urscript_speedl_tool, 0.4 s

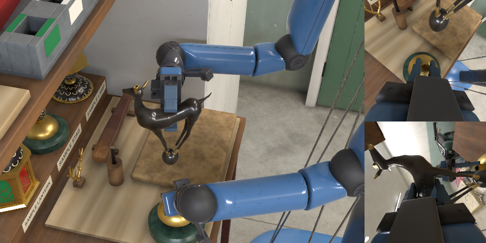R -22 829 905, 1 1 -100, 0 100 1, 48. L -8 1007 819, -19 73 66, 96 0 28, 24. Base. Camera 1118, 0 68 73, 100 -1 0

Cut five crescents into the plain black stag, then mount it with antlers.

speedl(in_tool([0.000, 0.001, 0.008, 0.00, 0.00, 0.00]), a=5) # right
rq_move(152) # right
speedl(in_tool([-0.041, 0.000, 0.045, 0.00, -0.02, 0.01]), a=5) # left
rq_move(83) # left
set_base([0.000, 0.000, 0.000])
